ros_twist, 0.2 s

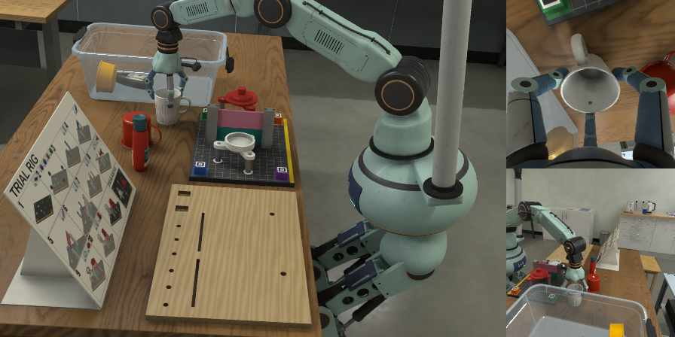R 579 -291 82, 0 1 -100, 70 71 1, 71, tips 0 -44 146, 37 21 146, -37 21 146. Base. Camera 389 1365 862, -5 -85 -52, -100 0 8

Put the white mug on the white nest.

twist: {linear: {x: 0.000, y: 0.000, z: 0.067}, angular: {x: 0.00, y: 0.00, z: 0.00}}
gripper: {position: 0.056}
thumb: {thumb_x: 0.000, thumb_y: 0.000, thumb_z: 0.000}
index: {index_x: 0.000, index_y: 0.000, index_z: 0.000}
middle: {middle_x: 0.000, middle_y: 0.000, middle_z: 0.000}
cmd_vel: {linear: {x: 0.000, y: 0.000}, angular: {z: 0.00}}
